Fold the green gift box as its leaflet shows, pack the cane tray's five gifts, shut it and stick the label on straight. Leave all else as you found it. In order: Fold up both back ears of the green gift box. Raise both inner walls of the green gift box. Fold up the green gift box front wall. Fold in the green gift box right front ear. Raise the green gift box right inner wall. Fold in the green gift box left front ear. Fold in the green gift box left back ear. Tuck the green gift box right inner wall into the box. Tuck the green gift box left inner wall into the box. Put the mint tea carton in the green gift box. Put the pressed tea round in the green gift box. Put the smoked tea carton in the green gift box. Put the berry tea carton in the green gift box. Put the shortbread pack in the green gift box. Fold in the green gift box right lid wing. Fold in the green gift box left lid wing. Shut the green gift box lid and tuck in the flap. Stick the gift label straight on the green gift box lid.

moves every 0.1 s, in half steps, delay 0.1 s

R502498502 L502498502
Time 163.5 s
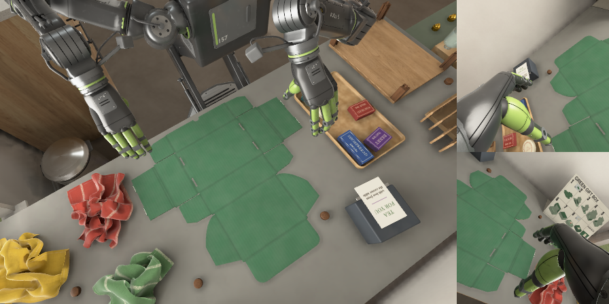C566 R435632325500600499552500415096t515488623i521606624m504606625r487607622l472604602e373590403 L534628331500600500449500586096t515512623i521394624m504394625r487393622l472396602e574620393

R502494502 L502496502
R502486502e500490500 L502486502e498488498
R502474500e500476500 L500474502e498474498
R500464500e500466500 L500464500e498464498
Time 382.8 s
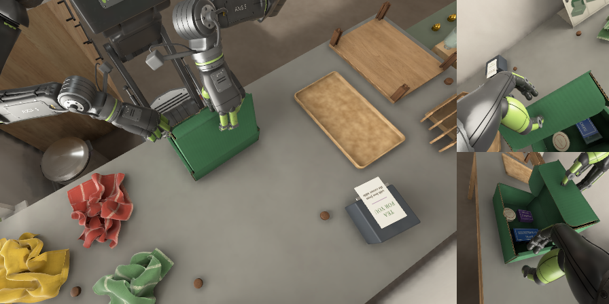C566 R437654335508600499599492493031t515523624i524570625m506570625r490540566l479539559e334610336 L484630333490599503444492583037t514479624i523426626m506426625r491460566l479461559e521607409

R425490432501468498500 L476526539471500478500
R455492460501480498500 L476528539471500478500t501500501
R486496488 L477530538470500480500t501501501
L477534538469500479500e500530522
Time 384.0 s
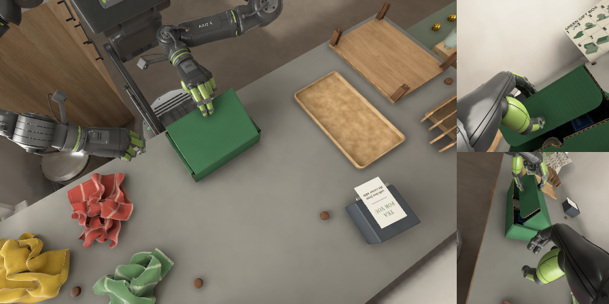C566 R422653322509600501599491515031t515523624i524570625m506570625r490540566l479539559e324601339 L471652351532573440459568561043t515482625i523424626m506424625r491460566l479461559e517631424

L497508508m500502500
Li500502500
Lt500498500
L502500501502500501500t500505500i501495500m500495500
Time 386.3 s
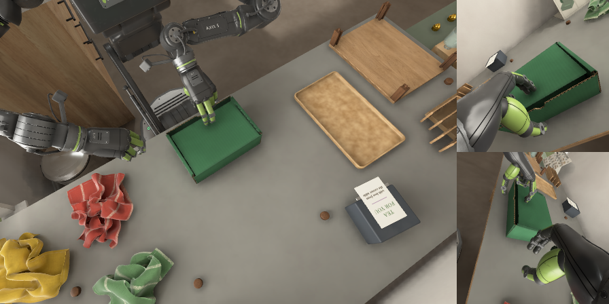C566 R422653322509600501599491515031t515523624i524570625m506570625r490540566l479539559e324601339 L468663356504598482446517582065t515493624i524413626m507412625r491460566l479461559e518631426

L499462502m500502500
L499462502m500497500
L501476503m500496500
Lm500496500
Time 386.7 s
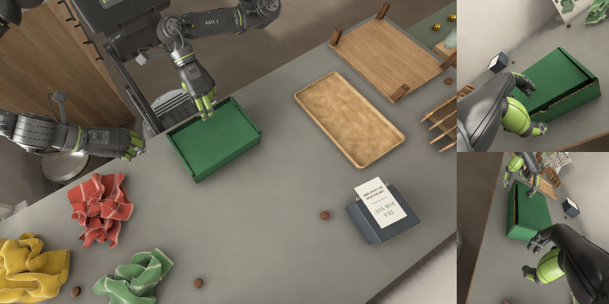C566 R422653322509600501599491515031t515523624i524570625m506570625r490540566l479539559e324601339 L468657357503598483446516583063t515493625i524413626m506416625r491460566l479461559e518629424

hold
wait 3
L501496503
hold
hold
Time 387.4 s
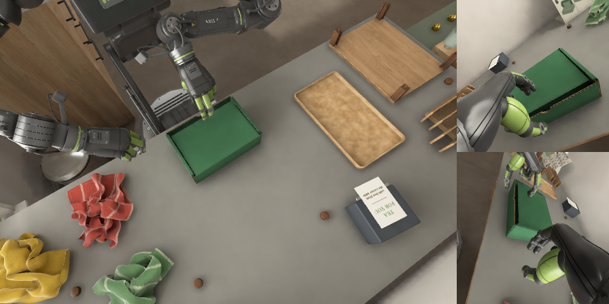C566 R422653322509600501599491515031t515523624i524570625m506570625r490540566l479539559e324601339 L468656357503598483446516583064t515493625i524413626m506413625r491460566l479461559e518629424

hold
L514462505490498493500t500489500i500511500m500512500e511480495
L533430505481498485500e522466496
L562440506479498481500t500489500i500511500m500512500e540464523
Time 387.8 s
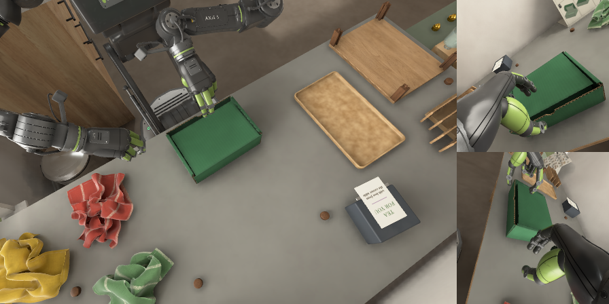C566 R422653322509600501599491515031t515523624i524570625m506570625r490540566l479539559e324601339 L470651357507597478446522581054t515488625i524419626m507419626r491460566l479461559e519628423

L586470508481498482500t500491500i500506500e553470558
L599482507481498482500t500498500i500506500m500505500e558468575
L600484505479500481500t500497500e550468583
L598484506478500483500t500498499i499504499m500503499e542468584
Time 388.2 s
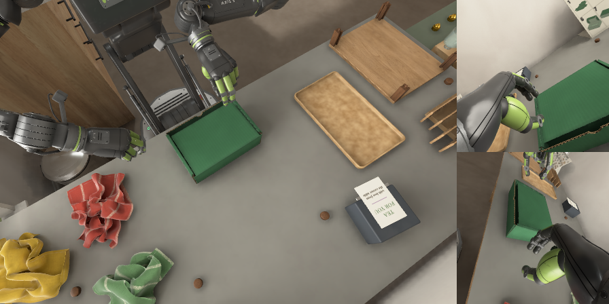C566 R423653322509600501599491515031t515523624i524570625m506570625r490540566l479539559e324601339 L489644357520591464449541576035t515479625i524428626m506429626r491460566l479461559e530620433

L598484506480498484500t501489497i499506498m500506498r500500498l500500498
L600482505481498482500t500498500i500500499m499500500r500500501l501500500
L593484505481498482500i500498501m500499501l500500501
L559490506488500489500m500497501
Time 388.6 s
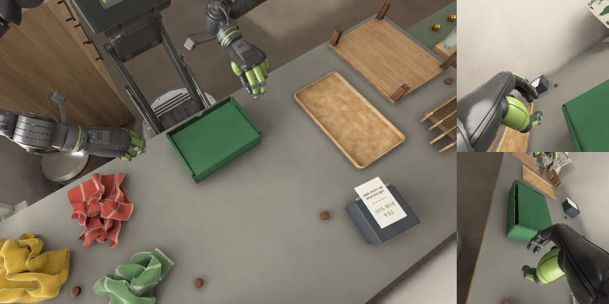C566 R423653322509600501599491515031t515523624i524570625m506570625r490540566l479539559e324601339 L513640357533580450456560567028t515475624i524431625m506431625r491460566l479461559e538612455

L519496504495500497500
hold
hold
hold
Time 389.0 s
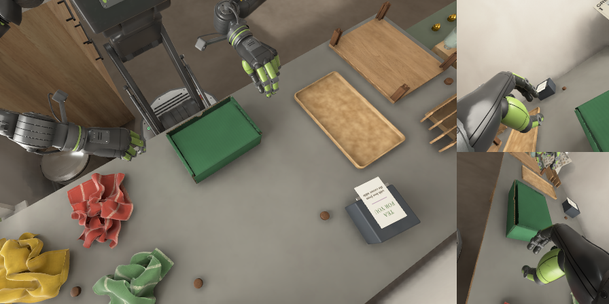C566 R423653322509600501599491515031t515523624i524570625m506570625r490540566l479539559e324601339 L516639357534579449457562566031t515476624i523430626m506430625r491460566l478461560e539612457

hold
B504501495
B515504481
B529508463
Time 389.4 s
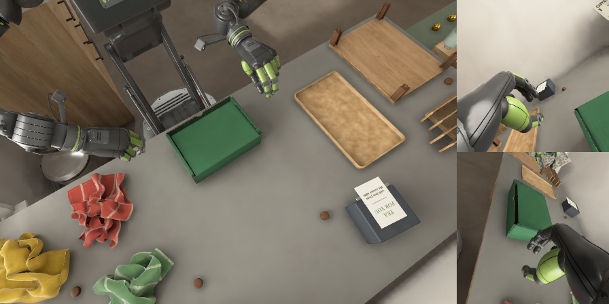C566 R422653322509600501599491514031t515523624i524570625m506570625r490540566l479539559e324601339 L515639355534578448458562566031t515476624i523430626m506430625r491460566l478461560e539612456

B538511450
B540511448
B534509456
B522506472
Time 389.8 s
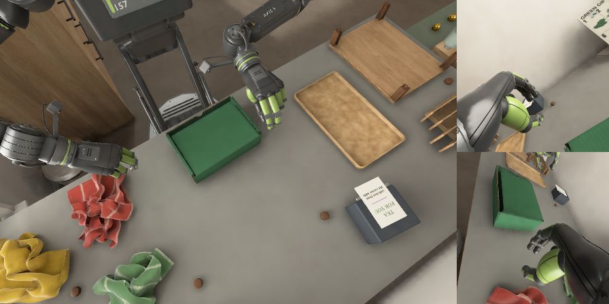C566 R419653310508600500600492500031t515523624i524570625m506570625r490540566l479539559e323601342 L516640330526579444467561572031t515476624i523430626m506430625r491460566l478461560e552612429

hold
hold
hold
hold
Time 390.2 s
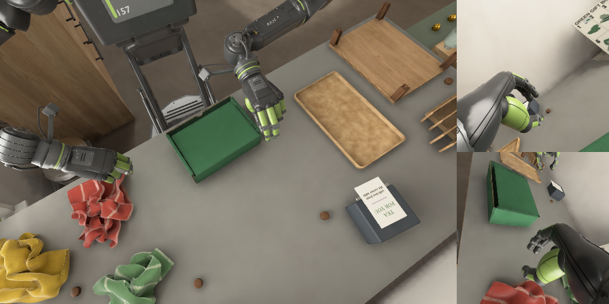C566 R416652309509600499600491497031t515523624i524570625m506570625r490540566l479539559e322600343 L513639325524578443470562572031t515476624i523430626m506430625r491460566l478461560e555612419

hold
hold
hold
hold
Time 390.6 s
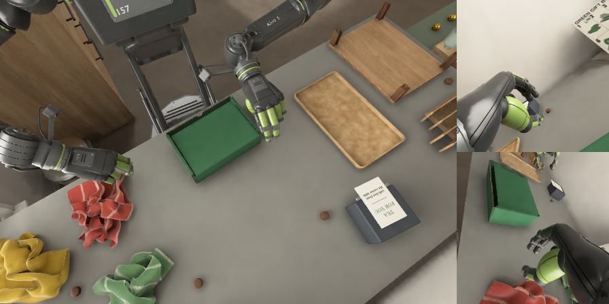C566 R417653307509600500600491496031t515523624i524570625m506570625r490540566l479539559e323601343 L514640324524579443469562573031t515476624i523430626m506430625r491460566l478461560e555612419

hold
hold
L541502492496500498500
L582506481495500498500
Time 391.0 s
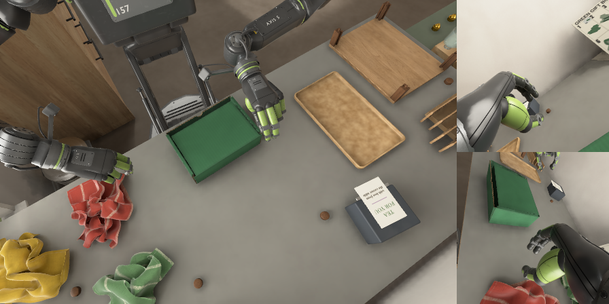C566 R416653308509600500600491496031t515523624i524570625m506570625r490540566l479539559e323601343 L514639324524578443470562572031t515476624i523430626m506430625r491460566l478461560e555612419

L600506481493500497500
L599506482493500497500
L598506482493500497500e511478531
L598506482493500497500e507482523
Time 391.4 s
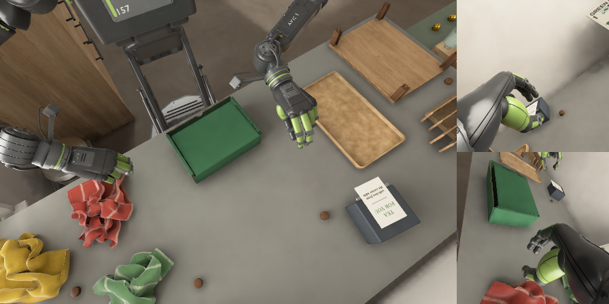C566 R417653308509600500600491496031t515523624i524570625m506570625r490540566l479539559e323601343 L536641319526575439471566569031t515476624i523430626m506430625r491460566l478461560e558607428

L598506480491500496500e504490517
L596508481493500497500e501496512
L596506481493498497500e499500502
L596504481493498497500
